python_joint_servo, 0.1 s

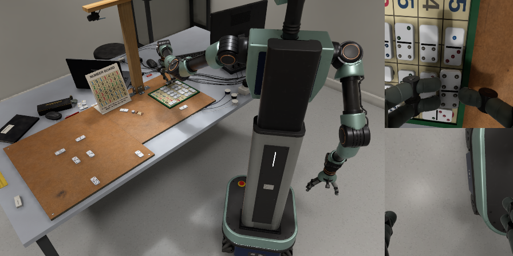R joints -46 10 78 14 -31 -89, 2 -309 447, 0 0 -100, 9 100 0, 126, tips 0 -75 146, 12 74 147, -12 74 147. L joints 25 51 57 47 -96 -150, 447 626 789, -5 -6 -100, 57 81 -8, 18, tips 0 19 129, 12 -16 131, -12 -16 131. Torso joints 656. Base. Camera -1155 161 1793, 75 15 -64, 18 -98 -3
right.servo_j([-0.809, 0.175, 1.355, 0.238, -0.548, -1.560])
right.gripper.move(0.126)
right.move_thumb(0.000, -0.075, 0.146)
right.move_index(0.012, 0.074, 0.147)
right.move_middle(-0.012, 0.074, 0.147)
left.servo_j([0.430, 0.889, 0.991, 0.818, -1.677, -2.623])
left.gripper.move(0.018)
left.move_thumb(0.000, 0.019, 0.129)
left.move_index(0.012, -0.016, 0.131)
left.move_middle(-0.012, -0.016, 0.131)
torso.move(0.656)
base.move(0.000, 0.000, 0.000)

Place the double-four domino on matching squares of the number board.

right.servo_j([-0.809, 0.174, 1.355, 0.237, -0.549, -1.559])
left.servo_j([0.428, 0.890, 0.992, 0.822, -1.675, -2.623])
left.gripper.move(0.003)
left.move_thumb(0.000, 0.015, 0.127)
left.move_index(0.012, -0.014, 0.130)
left.move_middle(-0.012, -0.013, 0.130)
base.move(0.000, 0.000, -0.019)
